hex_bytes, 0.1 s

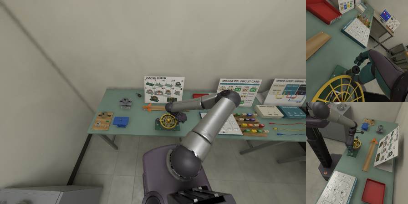R 240 823 439, 0 100 2, 100 0 -8, 35, tips 15 22 124, 24 72 125, 7 72 125, -10 40 66, -21 40 59. Base. Head -10 52. Camera 941, 0 79 61, 100 0 0

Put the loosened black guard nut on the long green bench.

7FB7FF8017FC80AAB1A2F800800800800800800800800800800800800800800800800800800800800
